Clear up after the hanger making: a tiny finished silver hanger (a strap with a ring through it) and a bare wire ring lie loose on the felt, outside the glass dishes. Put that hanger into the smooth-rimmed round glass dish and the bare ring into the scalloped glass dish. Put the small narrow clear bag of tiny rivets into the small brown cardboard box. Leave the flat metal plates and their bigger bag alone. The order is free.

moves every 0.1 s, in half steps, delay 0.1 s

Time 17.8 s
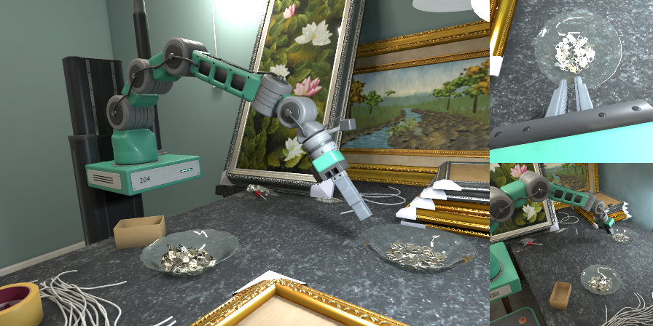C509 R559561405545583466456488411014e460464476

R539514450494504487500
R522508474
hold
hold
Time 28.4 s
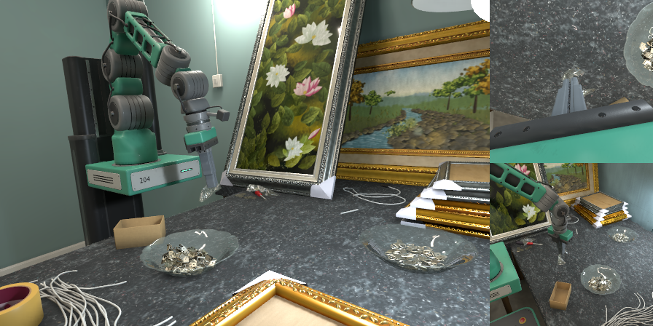C509 R467550455511599502477505403001e411422506

R391502465498492510500
R391502465498492512500
R394504464496492511500
R398504465497494509500
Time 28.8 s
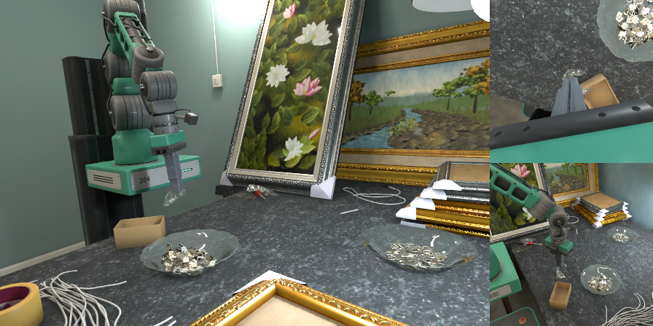C509 R445550447505600501482502402001e407421509

R417504472499494508500
R442504479499496508500
R470504489
R489502496
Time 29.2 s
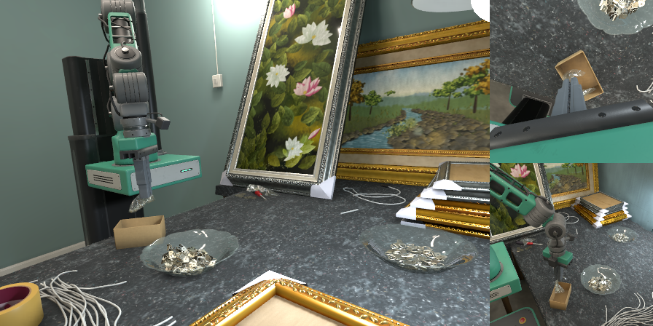C509 R430551442501600500485501401001e406421508

Re502488494
hold
hold
hold
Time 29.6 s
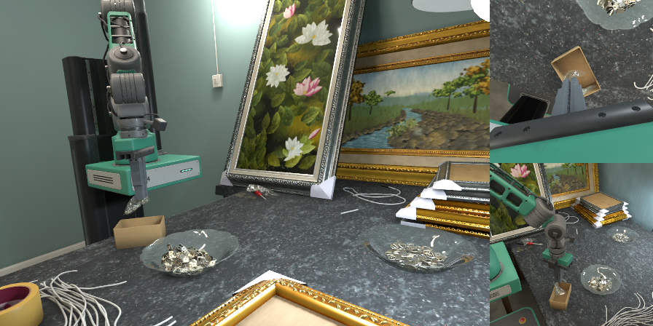C509 R429551442500600500485500401001e406421507

hold
hold
R499516497
R497534497
R497544497
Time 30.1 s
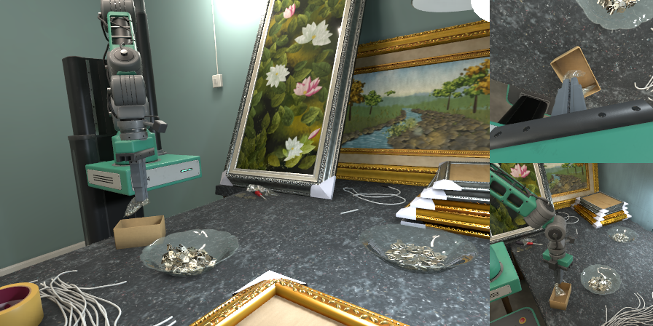C509 R429553442500600500485500401001e406421506

R496544499
R498544499
R500546500e513510464
R500546500e514512462
